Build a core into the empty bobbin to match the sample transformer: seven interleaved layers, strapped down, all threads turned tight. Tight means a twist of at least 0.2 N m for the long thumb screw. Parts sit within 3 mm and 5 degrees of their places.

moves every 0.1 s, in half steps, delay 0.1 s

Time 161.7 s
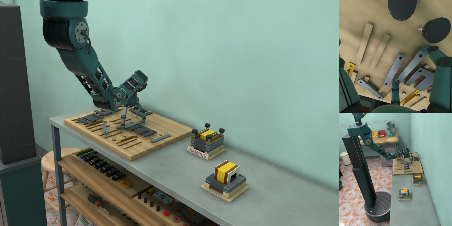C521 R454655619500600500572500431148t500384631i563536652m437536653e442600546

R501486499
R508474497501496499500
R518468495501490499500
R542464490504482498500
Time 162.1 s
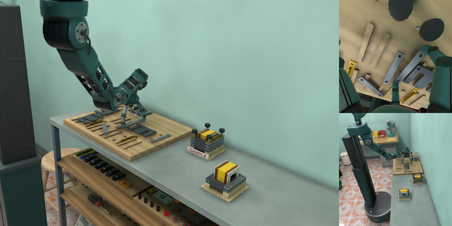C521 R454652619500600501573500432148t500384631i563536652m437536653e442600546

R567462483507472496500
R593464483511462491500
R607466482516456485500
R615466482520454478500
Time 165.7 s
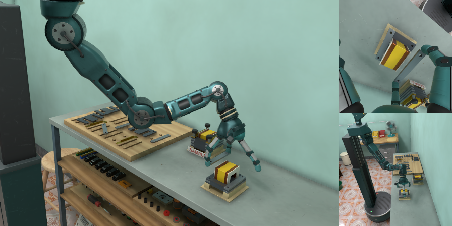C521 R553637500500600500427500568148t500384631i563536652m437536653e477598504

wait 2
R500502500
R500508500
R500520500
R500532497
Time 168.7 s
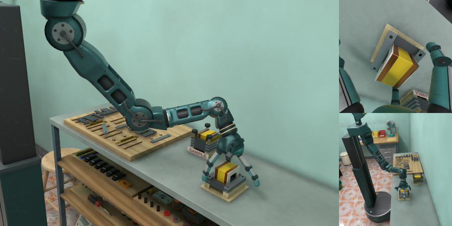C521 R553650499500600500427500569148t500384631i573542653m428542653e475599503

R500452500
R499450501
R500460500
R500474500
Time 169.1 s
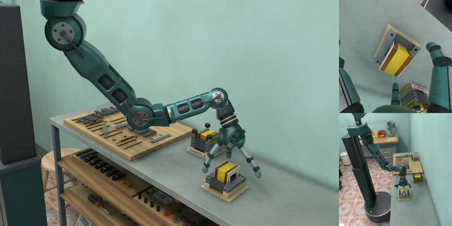C521 R553641499500600500427500569148t500384631i573542653m427542653e476598504

R500486500
hold
hold
hold
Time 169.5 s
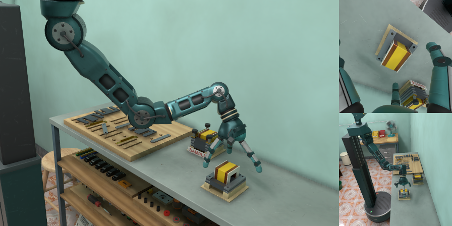C521 R553638499500600500427500569148t500384631i573542653m427542653e477598504

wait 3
R490500510500496500500t500535521i496497500m504497500
R478500526500492500500t500543521i491495499m509495499
R461498548500484500500t500537516i491495500m509495500
R444498566500476500500i491495499m509495499
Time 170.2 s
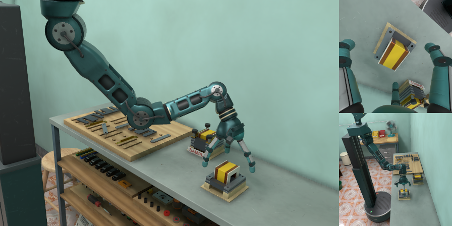C521 R551638501500600500425500566147t500411649i568539653m432539653e475599505

R432496582500470500500t500506501i490494500m510494500
R424496590500466500500t500503500i490494500m510494500
R421496593500464500500t500503500i490494500m510494500
R421496593500464503500t500505500i490494500m510494500
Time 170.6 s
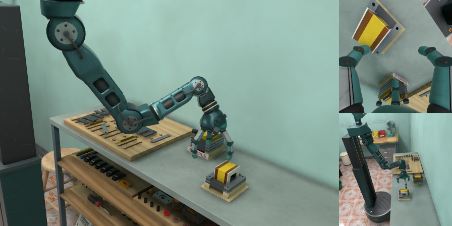C521 R538637518501600500413501549116t500429653i556532653m444532653e464606510

R423496595500462503500t500508500i490494500m510494500
R423496595501460501500t500510500i490494500m510494500
R423496595501458501500t500511499i490494497m510494497
R421496593501458501500t500510500i490494493m510494493
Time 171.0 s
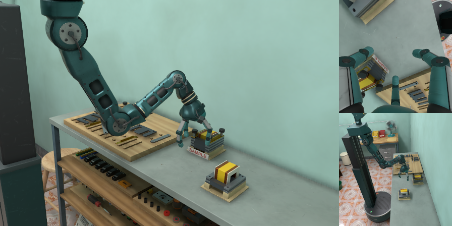C521 R521636538501600500403501523093t500437653i544525653m456525653e453611515

R421496593501458501500t500510500i490494489m510494489
R421496593501456501500t500509500i490494487m510495487
R424498593500456500500t500512496i496498493m504498493
R423500595501456501500t500512492i497498495m503498495
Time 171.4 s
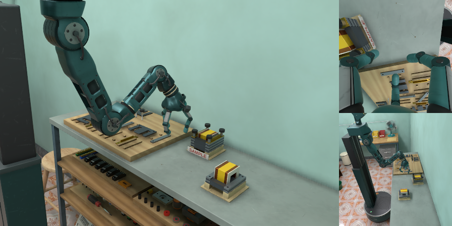C521 R504635558501600500400501491063t500450653i530518642m470518642e445612519

R423500595501456501500t500511489
R424500593501458501500t500510489i501500500m499500500
R421502593501458501500t500509496i494496496m506496496
R421502593501458501500t500498502i500500499m500500499
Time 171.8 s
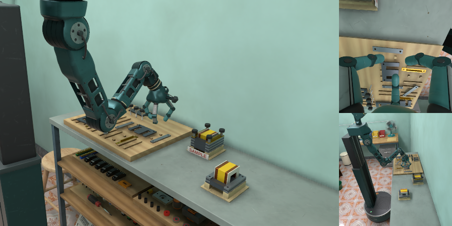C521 R487635578501600500408501460049t500465641i528516637m472516637e439612525

R423500595500460500500t500499499
R424500593500462500500t500502497i498499499m502499499
R424498593500462503500t500502495i501501501m499501501
R423498595501462501500t500501497
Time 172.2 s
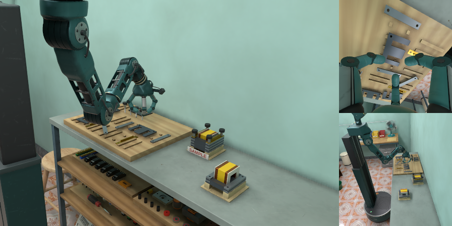C521 R470635598501600499424501435046t500467639i526515636m474515636e435609533

R421498593501464501500
R423500592501466501500
R424498593501468501500
R423498595501470501500
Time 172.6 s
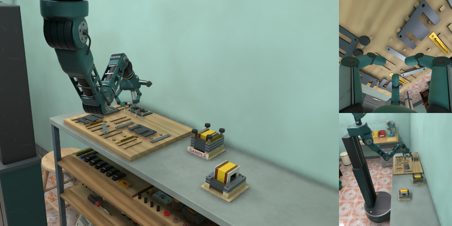C521 R454635618501600499445500417046t500468637i527516637m473516637e431603545

R421498593503470500500
R423498592503472500500
R432498585501476501500
R442498574501478501500
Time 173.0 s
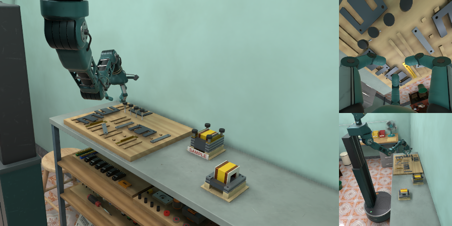C521 R437635638501600499465499406046t500468637i527516637m473516637e425593558

R458498554503484500500
R474498533503492500500
R489498515
R497498506501498501500
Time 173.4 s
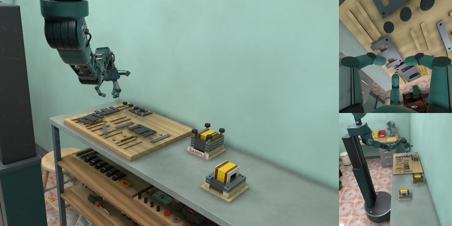C521 R427634650501600499476499403046t500468637i527516637m473516637e422582568

R501500501
hold
hold
hold
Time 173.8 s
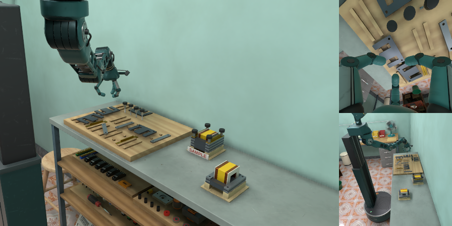C521 R426634651500600500477500403046t500468637i527516637m473516637e422581568

R501504499
R501518499e499520499
R501534499e500538500
R500544500e500546500
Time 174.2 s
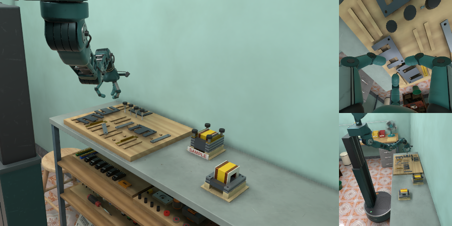C521 R426637651500600500477500403046t500468637i527516637m473516637e422582568

R499540501e500542500
R500530500e500532500
R500512500
hold
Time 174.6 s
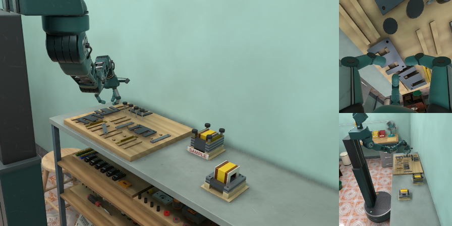C521 R426645651500600500477500403046t500468637i527516637m473516637e422591568

hold
hold
hold
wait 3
R500506500
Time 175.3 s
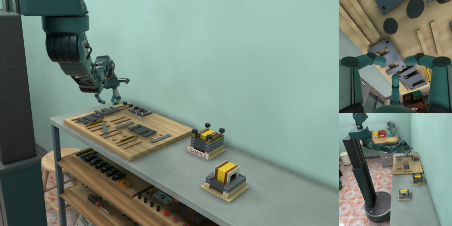C521 R426645651500600500477500403046t500468637i527516637m473516637e422591568

R500516500
R500528500
R500536500
R500540500
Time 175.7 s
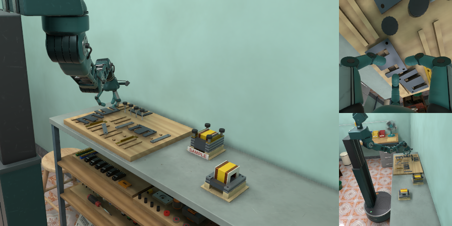C521 R426649651500600500477500403046t500468637i527516637m473516637e422591568

R500538500
R500530500
R500522500
R500512500
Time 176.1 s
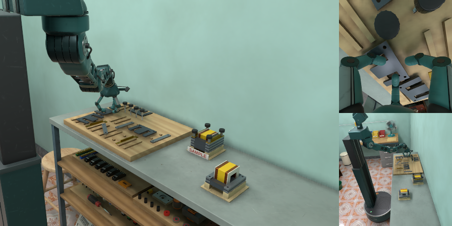C521 R426656651500600500477500403046t500468637i527516637m473516637e422591568

R500506500
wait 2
Rt500502500i498499500m502499500
Rt500504500i496497500m504497500
hold
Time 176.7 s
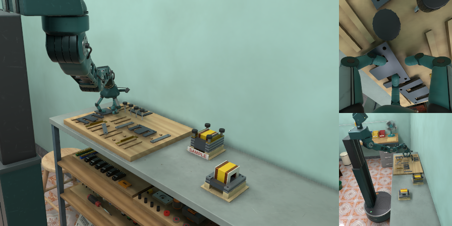C521 R426657651500600500477500403045t500469636i527516637m473516637e422591569

Rt500501500i496497500m501500500
Ri496497500
Ri496497500
Ri496497500
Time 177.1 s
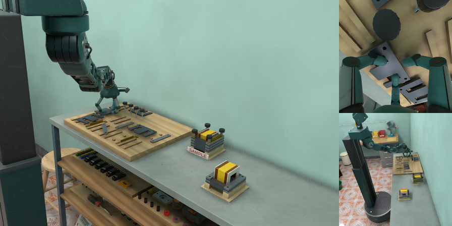C521 R426657651500600500477500403040t500470636i522513637m474515637e422590569

Ri496497500
Ri496497500
Ri496497500
Ri495497500
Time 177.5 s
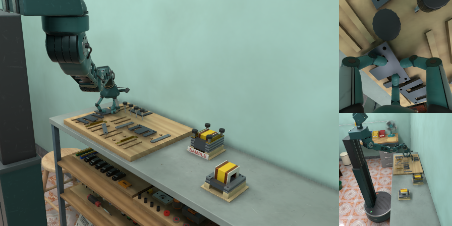C521 R426657651500600500477500403036t500470636i517510637m474515637e422591569

Rt500505499i496498497m505497498
Rt500511495i488493490m514492492
Rt500518491i482489483m522487485
Rt500519489i480489482m524486482
hold
Ri480489483
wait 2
R497498500
R497486500e499482501
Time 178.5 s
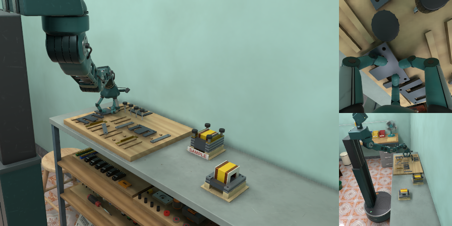C521 R427657651500600500477500403034t500471637i515508636m474515637e422591568

R499468501e499462501
R500448503e499454501
R500440500e500460497
R500446497e500462497
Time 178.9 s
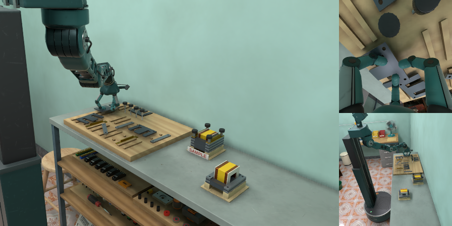C521 R426652651500600500477500403033t500471637i514508636m474515637e422585569

R500452500e500458500
R500460500e500458500
R501462501t500519487m523485483e500458500
R500470500e500458500
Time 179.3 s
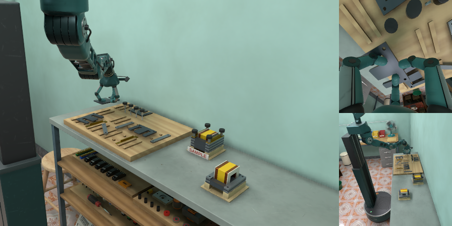C521 R426641651500600500477500403033t500471637i514508636m474515637e422576568

R500482500e500472503
hold
hold
Ri481490484m523485483
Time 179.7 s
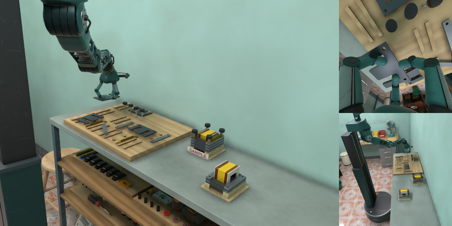C521 R426638651500600499477500403033t500471637i514508636m474515637e422570569

Rm523485483
R501496499501502501500m523485483
R508492494503510500500m523485483
R519486488503522500500m523485483
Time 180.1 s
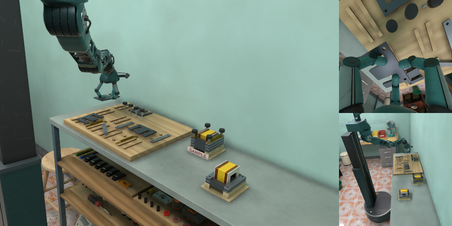C521 R426638651500600500476500403033t500471637i514508636m474515637e422571569

R537478480504540501500m523485483
R554470471507556501500m523485483
R567468464507568501500i481490485m523485483
R574468459507576501500i481490485m523485483
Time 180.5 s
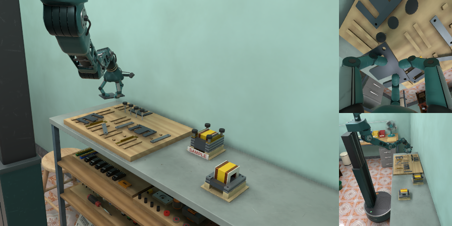C521 R434634647500600503451503413033t500471637i514508636m474515637e423577564

R578470458507578504500i481490485m523485483
R578476455507578504500t500520486i481490485m523485483
R580482455507580504500i481490485m523484483
R582488453507580504500i481490485m523484483
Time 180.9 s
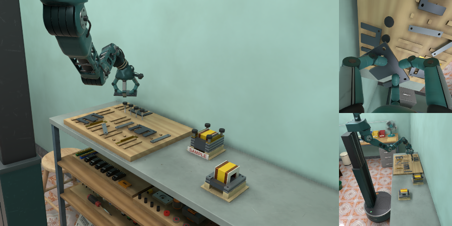C521 R449628639501600509412505453033t500471637i514508636m474515637e427581560

R585492450510578504500i481490485m523484482
R586496449510578504500i481490485m523484482
R587498450512578505500i481490485m523484482
R589500452512576505500i481490486m523484483
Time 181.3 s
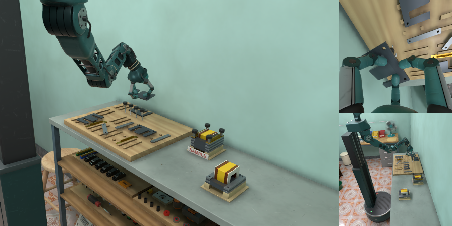C521 R467627629504599515401503510033t500471637i514508636m474515637e434582558

R592504449513576507500i481490486m523484483
R593504450514578508500i481490486m523484483
R596504450516576507500i481490485m523484482
R599500447517576505500i482490485m523484482
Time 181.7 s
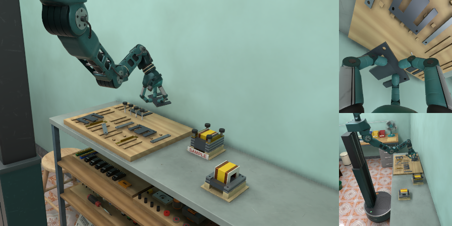C521 R487628618510597521422494562033t500471638i514508636m474515637e444581556

R601498444517576505500i482491486m522484482
R603498443519576506500i482491486m522484482
R604496441521574506500i482491486m522484482
R605492437521574506500t500520485i482491486m522484482
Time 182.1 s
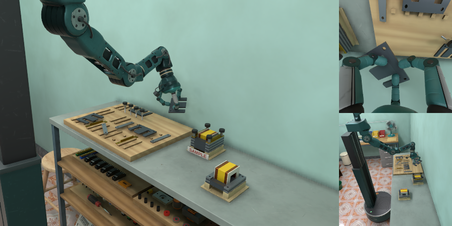C521 R509628607518595526468481593033t500471637i514508636m474515637e457577553

R604488433521574506500i482491486m522484482
R602486428521572506500i482491486m522484482
R599482423521572506500i482491486m522484482
R595480419521570506500i482491486m522484482
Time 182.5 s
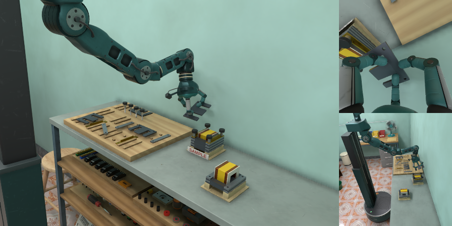C521 R531627593529592528521465591033t500471637i514508636m474515637e472572547

R589478413520570508500i482491487m522484482
R583476411522570509500i482491487m522484482
R577474405522570509500i482491487m522484482
R570472398520568511500i482491487m522484482
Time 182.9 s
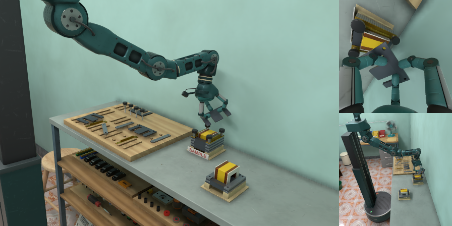C521 R551622575537589525565456561033t500471637i514508636m474515637e485565537

R563470394522570512500i482491487m522484482
R556468393520570513500i483491487m522484482
R546466389519572515500i483491487m522484482
R538464388520572516500i483491487m522484482
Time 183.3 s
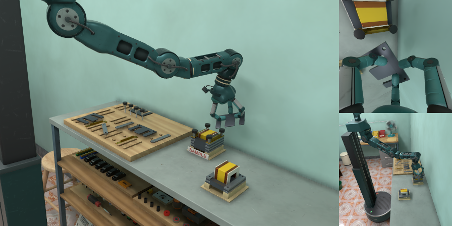C521 R565617553541590518589457513033t500471637i514508636m474515637e495558523

R530464389519572518500i483492488m522484482
R523464390519574518500i483492488m522484482
R515462393518574519500i483492488m522484482
R508462398516572521500i483492488m522483482
